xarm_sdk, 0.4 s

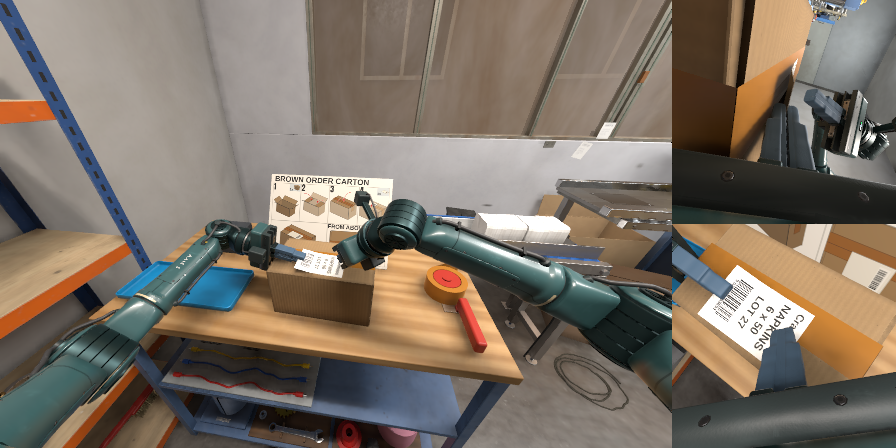R 526 52 184, 49 47 -73, 70 -72 1, 0. L 543 162 158, -3 -98 -22, 0 -22 98, 0. Base. Head 8 30. Camera 119 13 507, 86 12 -50, 14 -99 0
right.set_servo_cartesian([526.2, 52.4, 184.4, 179.5, -42.9, 44.5])
right.set_gripper_position(0)
left.set_servo_cartesian([542.7, 161.7, 158.1, 102.5, 0.2, -1.7])
left.set_gripper_position(1)
base.move(0.0, 0.0, 0.0)
head.move(8.0, 30.0)

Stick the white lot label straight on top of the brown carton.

right.set_servo_cartesian([527.8, 65.9, 153.6, 179.6, -42.5, 44.7])
left.set_servo_cartesian([542.7, 161.7, 161.1, 102.5, 0.2, -1.7])
left.set_gripper_position(100)
base.move(0.0, -0.1, 0.0)
head.move(7.8, 30.0)
